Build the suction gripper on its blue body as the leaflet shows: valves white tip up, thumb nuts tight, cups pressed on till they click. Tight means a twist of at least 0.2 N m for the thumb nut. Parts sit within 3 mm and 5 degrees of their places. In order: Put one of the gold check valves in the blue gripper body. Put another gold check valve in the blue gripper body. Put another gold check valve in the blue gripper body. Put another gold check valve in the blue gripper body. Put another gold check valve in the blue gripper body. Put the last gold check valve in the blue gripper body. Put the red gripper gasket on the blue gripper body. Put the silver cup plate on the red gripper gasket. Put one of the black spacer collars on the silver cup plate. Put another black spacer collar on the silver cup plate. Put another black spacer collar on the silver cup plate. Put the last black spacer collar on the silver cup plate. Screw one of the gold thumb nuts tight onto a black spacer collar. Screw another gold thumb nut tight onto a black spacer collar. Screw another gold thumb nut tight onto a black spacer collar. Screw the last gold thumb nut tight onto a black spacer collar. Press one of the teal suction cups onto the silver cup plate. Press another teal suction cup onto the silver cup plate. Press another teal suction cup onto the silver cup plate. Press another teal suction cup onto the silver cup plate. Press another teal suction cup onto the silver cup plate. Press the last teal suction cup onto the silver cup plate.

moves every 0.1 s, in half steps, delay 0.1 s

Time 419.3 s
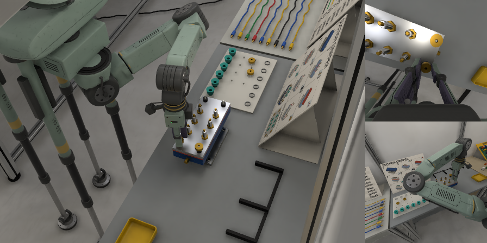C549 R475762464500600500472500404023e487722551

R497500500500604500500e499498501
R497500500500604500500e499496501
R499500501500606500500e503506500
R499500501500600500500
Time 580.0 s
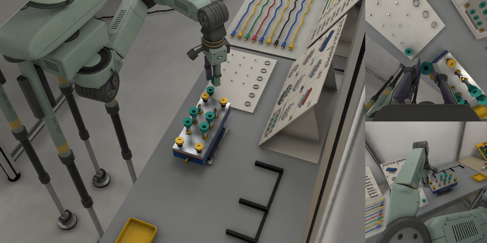C549 R504753515500600500535500406027e453712584

R498474409e572498448
R496482422e556494452
R497496438e541496462
R499512455e535512473
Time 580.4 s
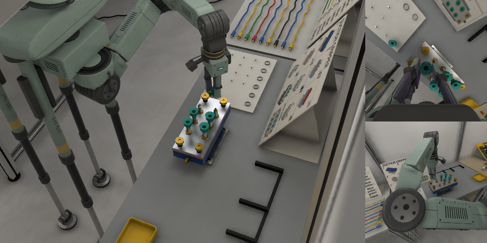C549 R503748496500600500535500406027e466711574

R500520476e523518487
R500518492e511516498
R499510499e503506500
R500506500
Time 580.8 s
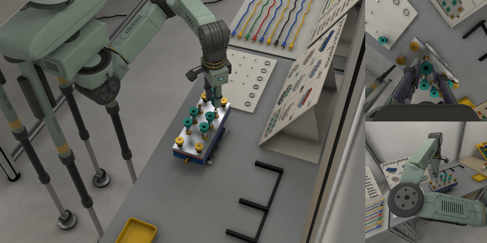C549 R503752491500600500535500406027e469714572

hold
R500502500
hold
R500500500
hold
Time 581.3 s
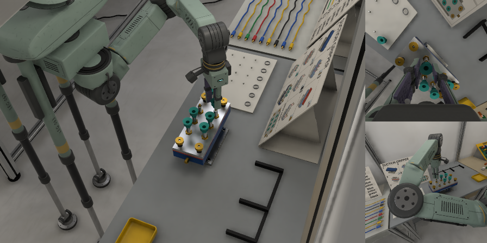C549 R503752491500600500535500406026e469714572

hold
R500506500
R500512500
R500514500
R500512500
hold
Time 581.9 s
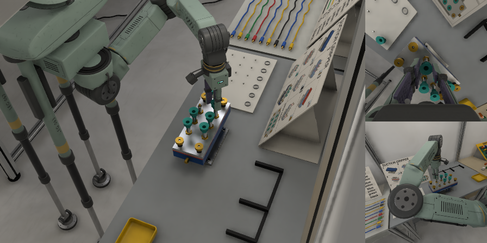C549 R503755491500600500535500406026e469716573

hold
hold
R500506500
R500512500
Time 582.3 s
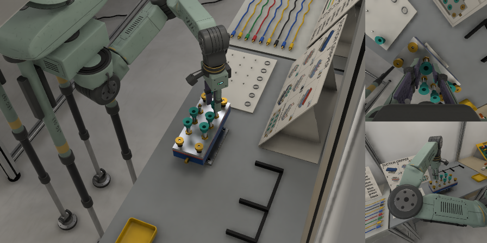C549 R503756491500600500535500406026e469716573

R500512500
R500512500
hold
hold
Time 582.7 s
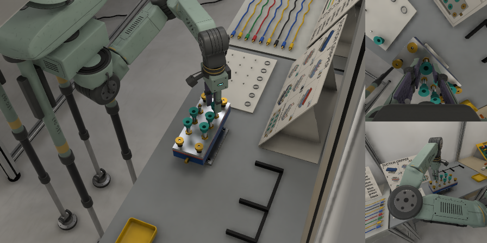C549 R503757491500600500535500406027e470716573

R500506500
R500502500
R500500500
R500498500
R500496500
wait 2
R500496500500500500514
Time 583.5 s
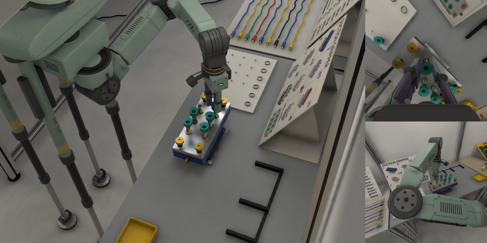C549 R503757491500600500535500406026e470716573

R500496500500500500512
hold
hold
hold
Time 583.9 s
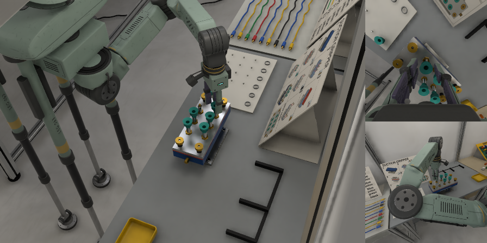C549 R503756491500600500535500406039e470716573

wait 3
R500484500
R500470506
R497466527
R496474555
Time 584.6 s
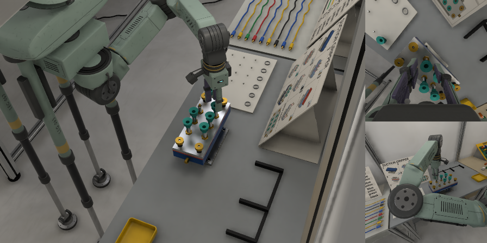C549 R503752492500600500535500406039e468715573

R495494580
R496520596e432516562
R496540599e419510560
R494550595e425522555
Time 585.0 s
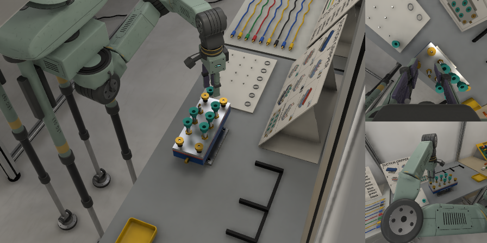C549 R502753510500600499535499406039e454718586

R493560585e431526547
R497568579e430516539
R496566569e442522531
R496558555
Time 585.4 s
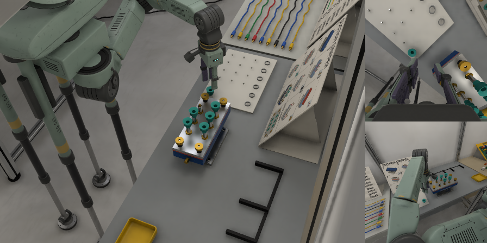C549 R501766528500600499535500406039e440724595

R498550542
R497544532
R498530518
R500520508
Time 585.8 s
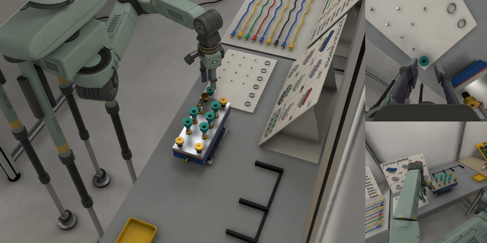C549 R501777537500600499535500406039e435730598

R501512501
hold
hold
hold
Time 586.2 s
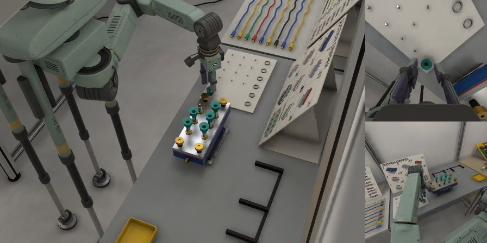C549 R501779537500600500535500406039e435731598

hold
R499510499
R499518499
R499522499
R499522499
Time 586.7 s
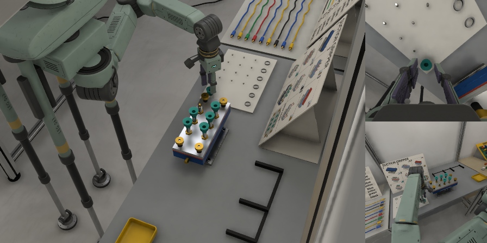C549 R500781537500600500535500406039e435732599

R500520500
R500514500
R500508500
hold
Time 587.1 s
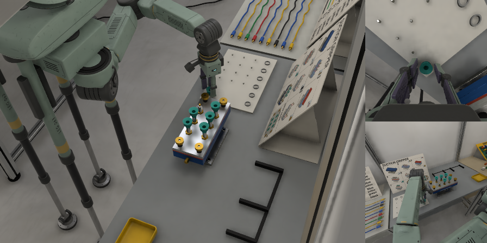C549 R500785537500600500535500406039e435734599

R500500500
R500498500500502500480
hold
R500500500500500500500
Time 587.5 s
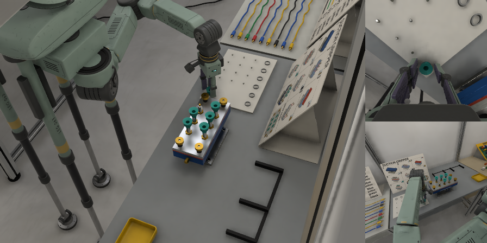C549 R500785537500600500534500406035e435734599

hold
hold
hold
hold
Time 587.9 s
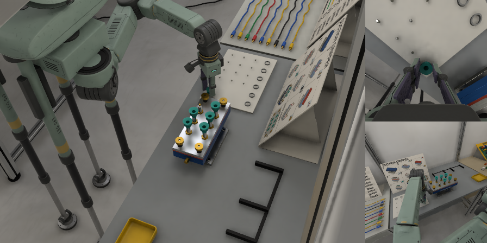C549 R500785537500600500534500406027e435734599

hold
R500486500
R499466499
R498442491
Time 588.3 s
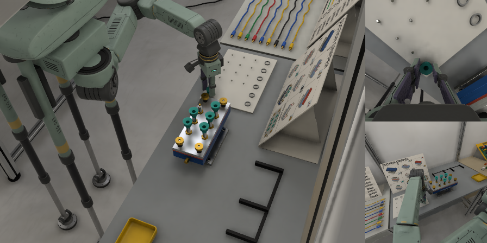C549 R500783537500600500534500406027e435732599

R497426481
R493418463
R488418446
R485422433e531440469
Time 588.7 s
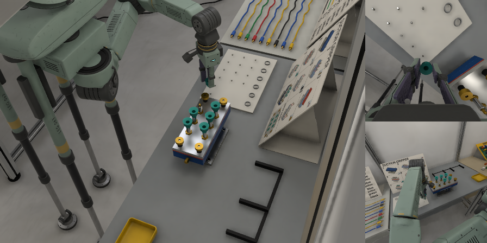C549 R499767531500600500534500406027e439722595

R482428427e531440463
R480442418e540452461
R480458413e561480460
R481468414e564488460
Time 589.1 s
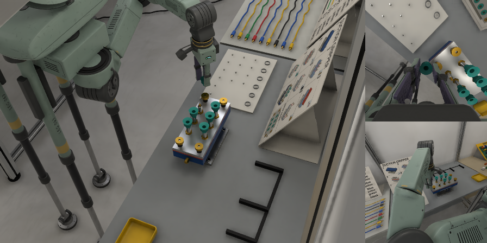C549 R495752514500600500534500406027e449712586

R482478421e558492460
R486496440e545498469
R489512456e541512479
R495518477e526516490
